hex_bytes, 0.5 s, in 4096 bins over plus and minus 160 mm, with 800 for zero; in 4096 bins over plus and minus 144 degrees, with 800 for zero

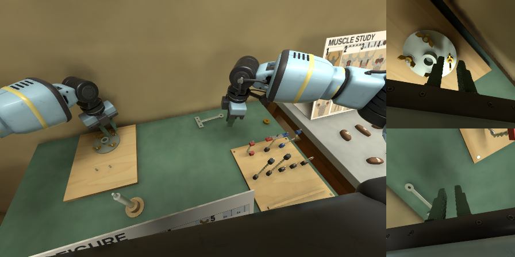R 143 429 371, 0 100 0, -4 0 -100, 17. L -348 485 368, 0 100 -1, 68 1 73, 25. Base. Head -10 52. Camera 530, 0 79 62, 100 0 0

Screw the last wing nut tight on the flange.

800800800800800800D867F780282A80280080FFFF800800800800800
